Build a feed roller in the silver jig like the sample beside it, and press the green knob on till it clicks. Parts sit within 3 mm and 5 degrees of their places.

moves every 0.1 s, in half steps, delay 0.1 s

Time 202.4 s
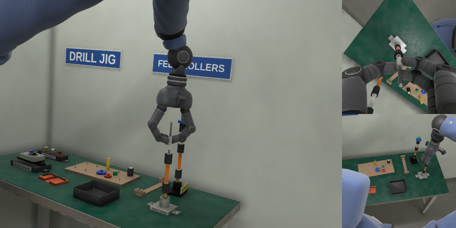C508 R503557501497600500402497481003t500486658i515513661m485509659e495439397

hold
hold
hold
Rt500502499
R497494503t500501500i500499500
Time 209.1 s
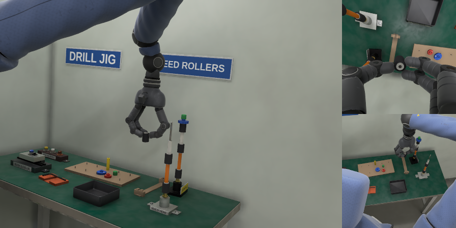C508 R486557533499600500408499540015t500480658i515520660m485516659e496439429

R539428438
R539430438
R541430438
R543432437500502500500e479474432
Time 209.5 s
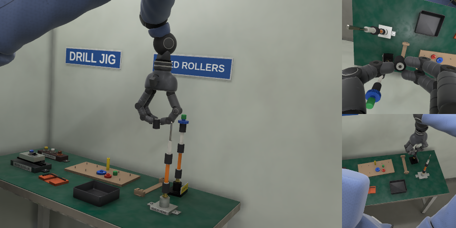C508 R495541519500600500408500539015t500480658i515520660m485516659e493433412

R543434437e474472435
R540446443499502499500e465462446
R534464451499502499500e468466456
R521490467e487488471
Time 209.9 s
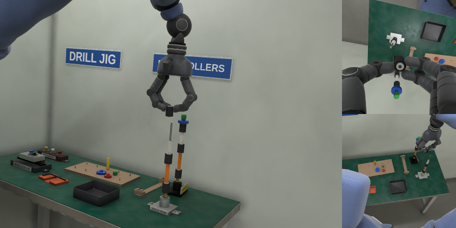C508 R504530506500600500409500540015t500480658i515520660m485516659e486425399

R511512482e504506486
R505514493
R499504499
hold
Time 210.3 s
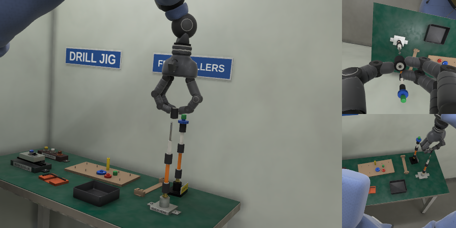C508 R506532504500600500409500541015t500480658i515520660m485516659e486426398

hold
hold
hold
Rt500502500i500495498
hold
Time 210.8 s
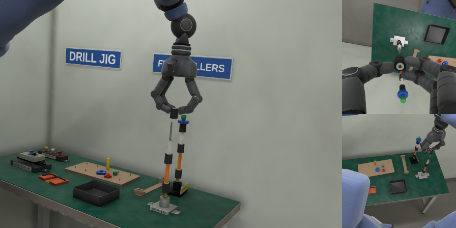C508 R506532503500600500409500541015t500480658i515520660m485516659e486426398

hold
R496498501
hold
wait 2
R496498498
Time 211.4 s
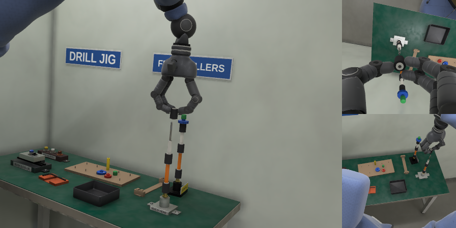C508 R506533504500600500409500541015t500480659i515520660m485516659e486426398

R493498495501500499500
R493498493
R493500490
R495500491
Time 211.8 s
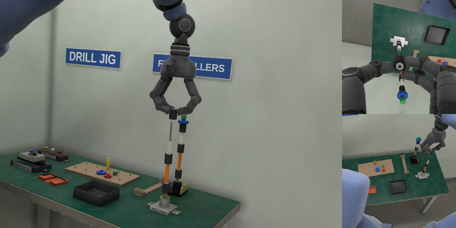C508 R505533502500600500409500541015t500480659i515520660m485516659e486426395

R493500493
R493502495
R497506500
R499508501
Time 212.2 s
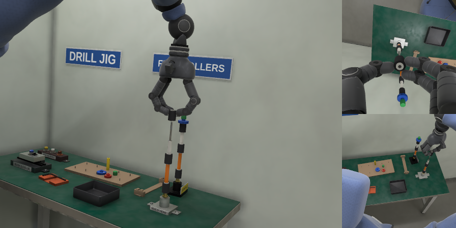C508 R505534501500600500409500541015t500480659i515520660m485516659e486427394

R497508503
R496506501501500501500
R494506503504500504500
R496502501504500504500
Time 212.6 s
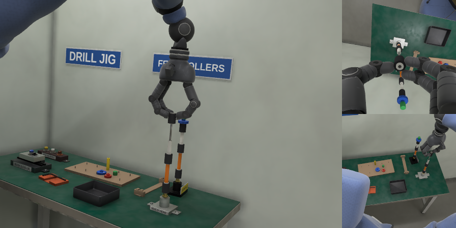C508 R504536501499600502409498541015t500480659i515520660m485516659e487429393

hold
hold
R494522503
R496546501e517524501
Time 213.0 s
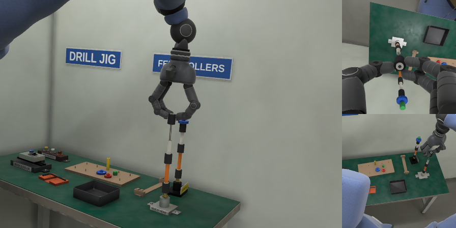C508 R504537501498600503409497541015t500480659i515520660m485516659e488430392

R500550500500500497500e515522505
R500538500499500496500
R497526500
R496518501497500497500
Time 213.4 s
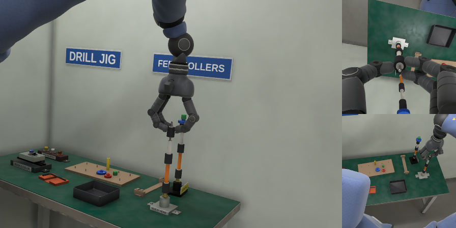C508 R505548501500600502409499541015t500480659i515520660m485516659e491434394

R497508500
hold
hold
hold
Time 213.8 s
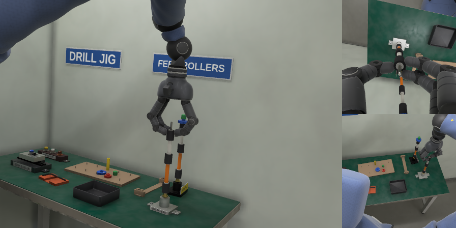C508 R505549501500600501409500541015t500480659i515519660m485516659e491434395

Rt500501499i500498499
R497496503t500500501i500499500
R497490503t500498500i500502500m500502500
R498484504t500499500i500501500m500501500
R505476517t500498499i500502500m500502500
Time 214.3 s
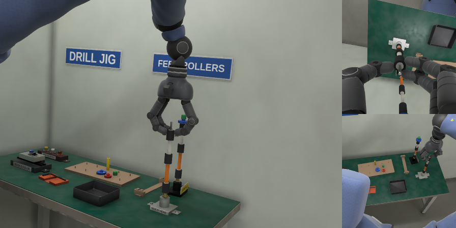C508 R505549501500600501409500541017t500479660i515520660m485516659e491434395

R510474534t500497500i500503500m500503500
R496486549500494500500t500492500i500509500m500511501
R476506557500488500500i500506500e506498548
R453528559501480499500e510504553
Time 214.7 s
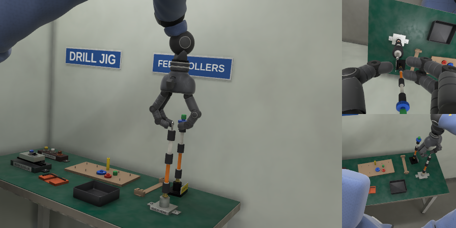C508 R505545509500600501407500538028t500474659i515526660m485523660e491432405

R436542560503474500500i500501500e516514556
R428550560501472501500e517520563
R426554559501470501500m500501500e515522567
R425554560500468500500e512520573
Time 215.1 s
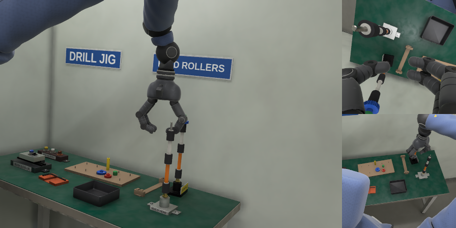C508 R492555522500600501402500519035t500470659i515528660m485528660e494434420

R425554560500466500500e510522580
R428552560500464500500e506522584
R428552560500464500500e503522587
R426552559500464500500e500526589
